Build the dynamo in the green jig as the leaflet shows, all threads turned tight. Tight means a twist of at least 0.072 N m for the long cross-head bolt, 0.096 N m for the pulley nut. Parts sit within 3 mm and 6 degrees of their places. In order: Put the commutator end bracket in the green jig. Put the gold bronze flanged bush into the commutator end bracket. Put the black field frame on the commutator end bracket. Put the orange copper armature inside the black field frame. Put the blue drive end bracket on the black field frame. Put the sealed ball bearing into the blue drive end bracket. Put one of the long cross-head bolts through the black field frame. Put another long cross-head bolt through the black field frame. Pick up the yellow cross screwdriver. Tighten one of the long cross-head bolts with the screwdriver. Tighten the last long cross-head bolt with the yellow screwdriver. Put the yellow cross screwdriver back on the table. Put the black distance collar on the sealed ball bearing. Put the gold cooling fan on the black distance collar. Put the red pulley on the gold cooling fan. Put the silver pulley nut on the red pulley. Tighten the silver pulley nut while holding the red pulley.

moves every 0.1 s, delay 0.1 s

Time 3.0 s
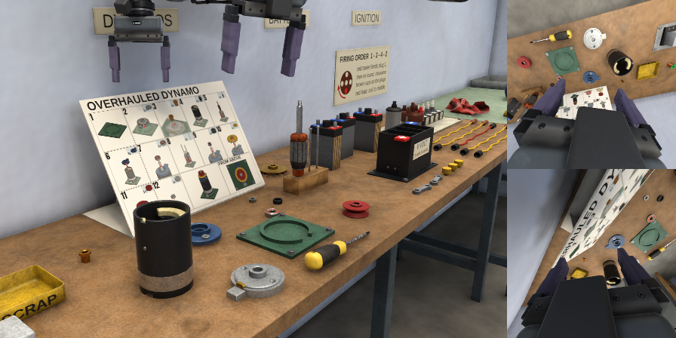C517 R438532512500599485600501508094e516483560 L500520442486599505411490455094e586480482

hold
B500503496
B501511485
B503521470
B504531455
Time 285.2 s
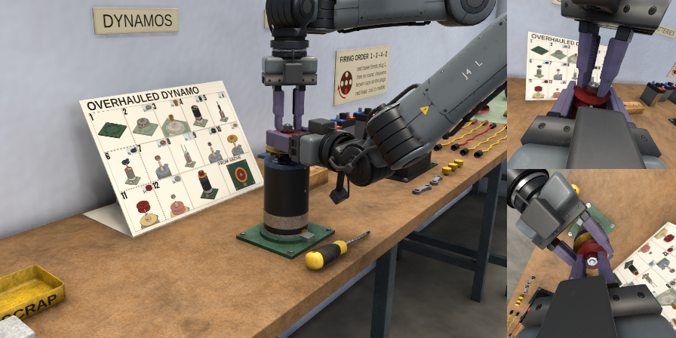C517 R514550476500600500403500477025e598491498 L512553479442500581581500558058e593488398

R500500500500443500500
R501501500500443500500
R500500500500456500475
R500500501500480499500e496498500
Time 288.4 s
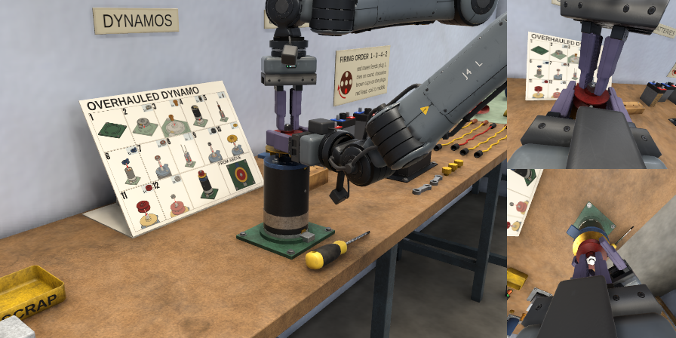C517 R514550476500600500600500504016e598491494 L512553479442500581581500558058e593488398

R500500500500542500500
R500500500500520500500
R500500500
hold
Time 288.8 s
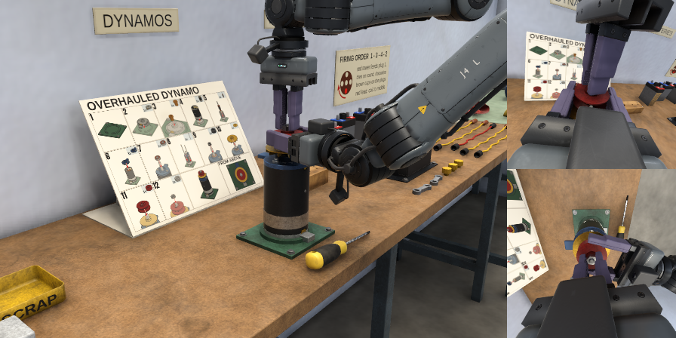C517 R514550476500600500586500449017e594489491 L512553479443500582582500557058e592487398

hold
R500500500500501500517
hold
hold
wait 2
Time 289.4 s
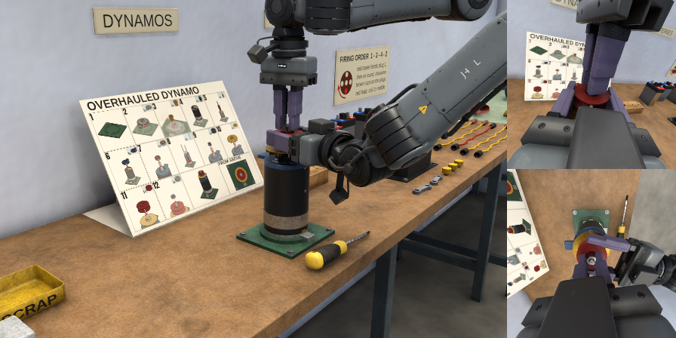C517 R514550476500600500586500449030e594489491 L512553479442500581581500558058e593488398

hold
R499495500
R499487500
R500480500 L500500500500500500524
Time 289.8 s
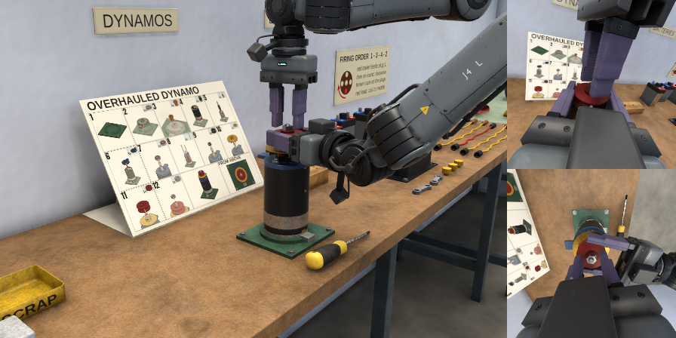C517 R514547476500600500586500448034e594489493 L512553479442500581581500558058e593488398

R500476500
R500477500e494499522
R500481500e497500518
R501487500e497499512
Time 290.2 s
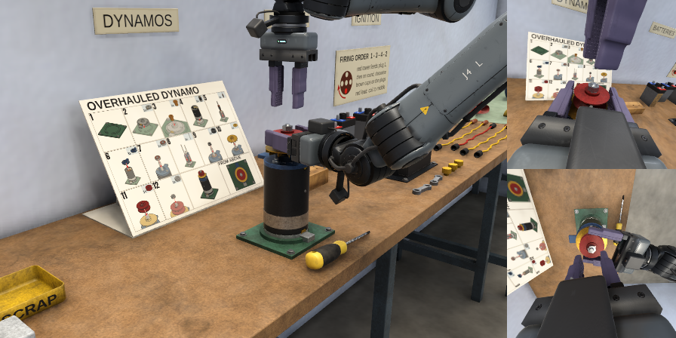C517 R514537476499600500586500448034e591488502 L512553479442500581581500558078e594488398

R500491500e497498507 L500501500
R500494500 L503501496
L508500488
L516501478
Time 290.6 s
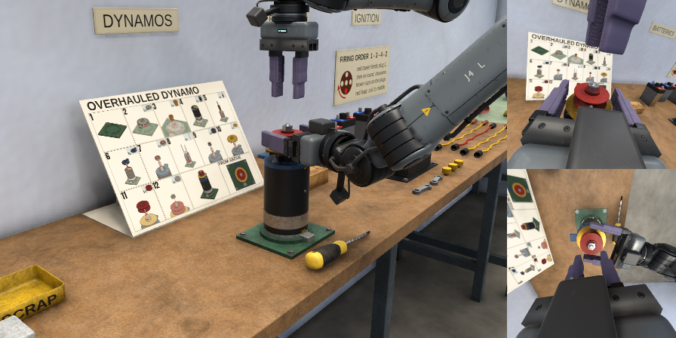C517 R514535476500600500586500448034e590488505 L513553478442500581581500558082e594489397

L521500471
L523500468
L522500468
L519500473
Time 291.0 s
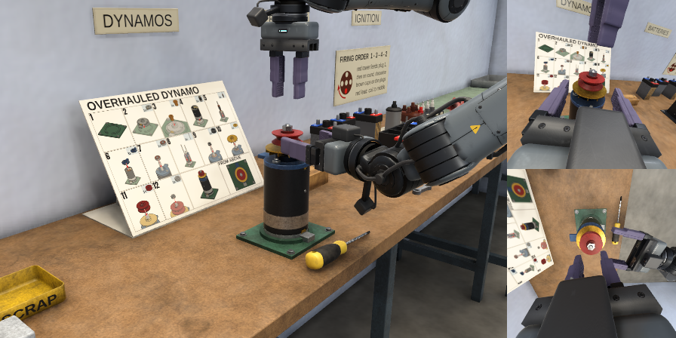C517 R514535476500600500586500448034e590488505 L523554464441500581581500559082e612496381

L514500480
L509500488
L505499493
L502500496
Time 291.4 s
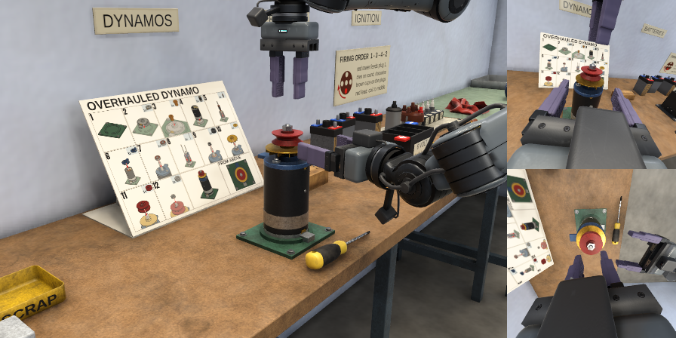C517 R514535476500600500586500448034e590488505 L528553457442500581581500558082e618497375

L501500498
hold
hold
hold
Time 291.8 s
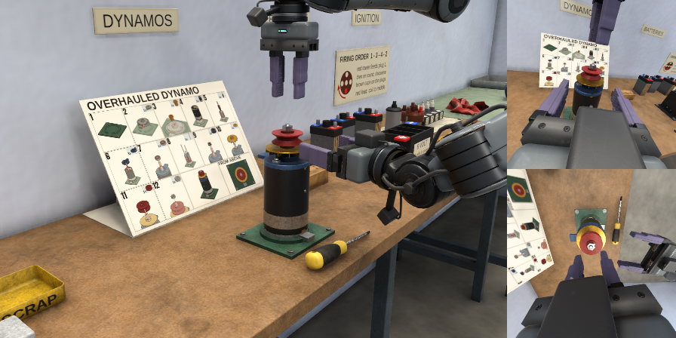C517 R514535476500600500586500448034e590488505 L528553457442500581581500558082e619497375

hold
hold
hold
hold
